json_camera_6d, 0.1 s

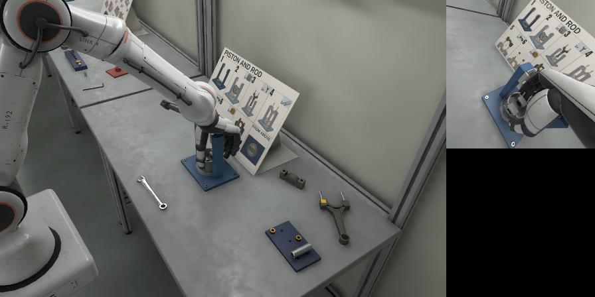R -43 25 1125, -11 81 57, 50 -45 74, 68, tips 22 23 177, 30 117 178, 6 108 177, -18 109 173, -39 112 156. Base. Camera 778, 0 -79 -62
{"arm": {"position": [-0.043, 0.025, 1.125], "rotation": [-0.857, -0.371, 0.358, 0.503, -0.448, 0.739], "gripper": 0.068, "thumb": [0.022, 0.023, 0.177], "index": [0.030, 0.117, 0.178], "middle": [0.006, 0.108, 0.177], "ring": [-0.018, 0.109, 0.173], "little": [-0.039, 0.112, 0.156]}, "base": [0.000, 0.000, 0.000]}

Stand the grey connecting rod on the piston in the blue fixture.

{"arm": {"position": [-0.043, 0.025, 1.125], "rotation": [-0.857, -0.370, 0.358, 0.503, -0.448, 0.739], "gripper": 0.079, "thumb": [0.022, 0.017, 0.177], "index": [0.030, 0.119, 0.178], "middle": [0.006, 0.115, 0.178], "ring": [-0.018, 0.116, 0.173], "little": [-0.039, 0.118, 0.155]}, "base": [0.000, 0.000, 0.000]}
